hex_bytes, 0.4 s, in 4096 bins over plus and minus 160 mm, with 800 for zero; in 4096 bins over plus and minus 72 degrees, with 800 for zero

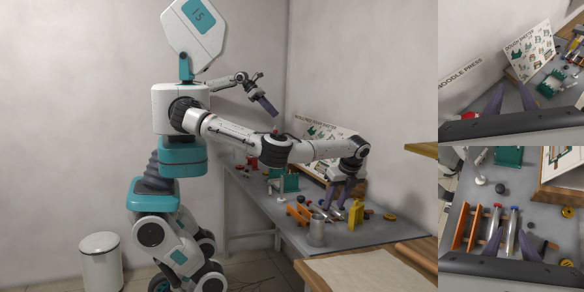R 411 492 1070, -9 93 36, 97 0 25, 43. L 287 243 1638, 65 71 -28, -39 0 -92, 40. Base. Camera 536, 0 24 97, 100 1 0

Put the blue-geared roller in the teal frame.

8058028D0805806806A98800800800800800800B01800800800
